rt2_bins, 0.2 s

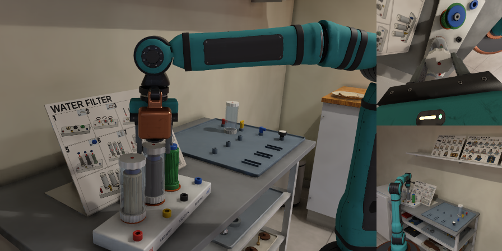R 500 322 179, 0 0 -100, -74 -67 0, 58. Camera 10 891 461, 54 -79 -28, -82 -57 4

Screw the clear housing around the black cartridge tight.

0 128 128 128 128 128 82 136
